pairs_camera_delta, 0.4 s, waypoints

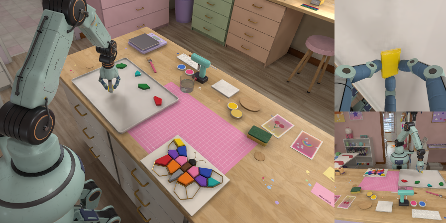R -301 -122 1281, -9 69 72, 95 27 -13, 25, tips 0 -23 146, 19 12 146, -14 8 144. Base. Camera 891, 2 -70 -71

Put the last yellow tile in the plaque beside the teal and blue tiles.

position x=+90 y=+58 z=-55 rotation rx=+0.1 ry=-6.0 rz=-3.6 grip=-15 thumb thumb_x=+0 thumb_y=+9 thumb_z=-4 index index_x=-6 index_y=-10 index_z=-4 middle middle_x=-1 middle_y=-1 middle_z=+0 | base forward=+0 left=+0 turn_left=+0.0
